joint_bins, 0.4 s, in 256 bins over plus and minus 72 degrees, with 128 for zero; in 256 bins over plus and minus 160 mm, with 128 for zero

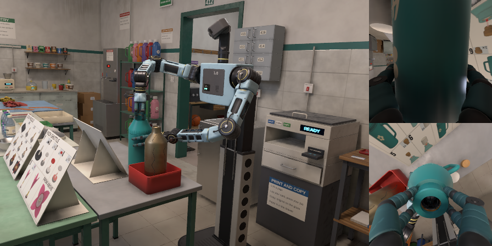R joints 108 44 -116 102 -80 75 -6, 476 -184 308, 0 0 -100, -50 -87 0, 44, tips 19 -30 130, 19 31 131, -19 33 131, -19 -32 131. L joints 24 10 -65 78 42 -5 -106, 468 -174 173, 49 -84 -25, 86 50 0, 112, tips 18 69 128, 19 -68 129, -19 -72 127, -19 72 127. Torso joints 860. Base. Camera 1124 1301 590, -53 -83 -19, -85 53 5

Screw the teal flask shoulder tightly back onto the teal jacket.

132 127 123 129 129 125 189 68 128 128 128 128 128 128 128 128 128 128 128 128 128 128 128 128 128 128 128 244 128 128 128 128 128 128 128 128 128 128 128 128 128 128 128 128
